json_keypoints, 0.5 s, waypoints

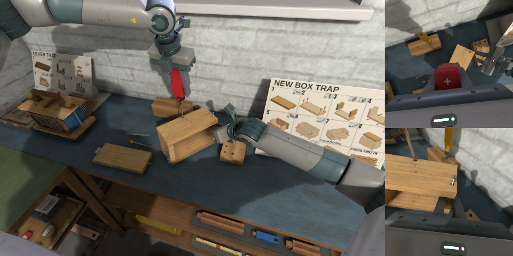R 693 -48 67, 53 61 -59, 75 -66 0, 19. L 656 55 261, 24 -3 -97, -15 -99 -1, 42. Base. Camera 131 -166 636, 67 24 -70, 30 -95 -4
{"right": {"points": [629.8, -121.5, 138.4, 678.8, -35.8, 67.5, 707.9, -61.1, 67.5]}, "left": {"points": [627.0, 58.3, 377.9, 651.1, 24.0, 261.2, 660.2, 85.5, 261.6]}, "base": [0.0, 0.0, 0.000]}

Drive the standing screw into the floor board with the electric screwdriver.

{"right": {"points": [630.7, -121.3, 138.2, 686.3, -41.4, 67.4, 701.5, -54.4, 67.3]}, "left": {"points": [628.5, 58.7, 359.6, 651.8, 28.1, 242.9, 660.5, 80.1, 243.0]}, "base": [0.1, 0.2, 0.000]}
